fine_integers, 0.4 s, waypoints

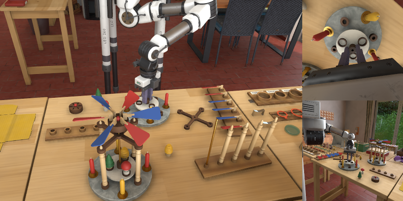R 601 94 71, 0 0 -100, -78 63 0, 21. Base. Camera 1466 88 703, -80 2 -59, -1 100 5
60071,9357,7080,-13511,28343,-46,2054,0,0,0

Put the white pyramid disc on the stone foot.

60053,9316,6829,-13506,28336,-57,1069,-9,3,-1
